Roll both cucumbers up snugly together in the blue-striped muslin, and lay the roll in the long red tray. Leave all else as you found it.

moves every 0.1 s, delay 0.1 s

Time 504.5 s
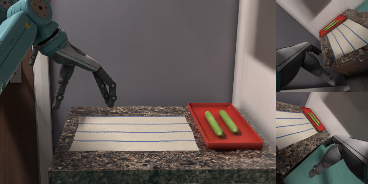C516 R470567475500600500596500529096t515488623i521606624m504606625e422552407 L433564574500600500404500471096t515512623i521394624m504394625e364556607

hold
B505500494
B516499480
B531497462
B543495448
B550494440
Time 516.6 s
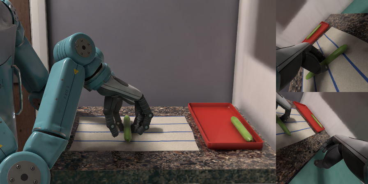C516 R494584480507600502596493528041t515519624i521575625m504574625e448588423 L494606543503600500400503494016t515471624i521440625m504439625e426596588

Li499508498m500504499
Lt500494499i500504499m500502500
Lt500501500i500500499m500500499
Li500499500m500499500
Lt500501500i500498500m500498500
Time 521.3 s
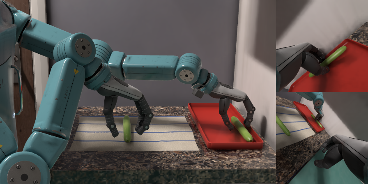C516 R494584480507600502596493528041t515519624i521575625m504574625e448588423 L574603542526597501404526494032t515477624i521430626m504430625e468560561

L496501500500500502500
L494501500500500503500
L494501500
L496501500
hold
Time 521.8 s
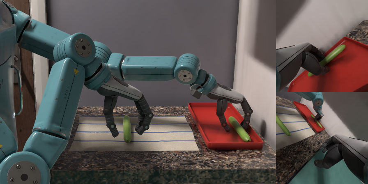C516 R494584480507600502596493528041t515519624i521575625m504574625e448588423 L572604542523597501403523495032t515477624i521429626m504429625e468562563

hold
L503501500t500497500i500501500
L506502500t500495500
L506502500t500495500
L503503500t500496500
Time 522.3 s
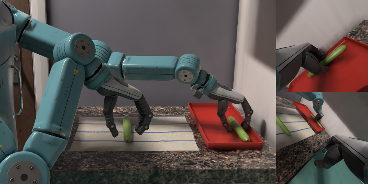C516 R494584480507600502596493528041t515519624i521575625m504574625e448588423 L573604542523597501403523494029t515473624i521430626m504429625e468561562

L501502501500500500500t500496500
L500501501t500496500
L499495501
L496489500t500497500
L489487499t500496500
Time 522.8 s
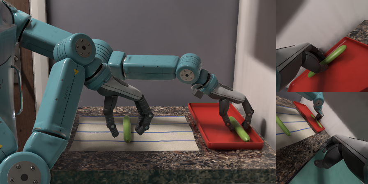C516 R494585480506600502596493528041t515519624i521575625m504574625e448588423 L573603542522597501403522494023t515468624i521430626m504429625e469560561

L482490499
L481493500t500497500
L484495500t500497500
L491497499t499497500
Lt499497500
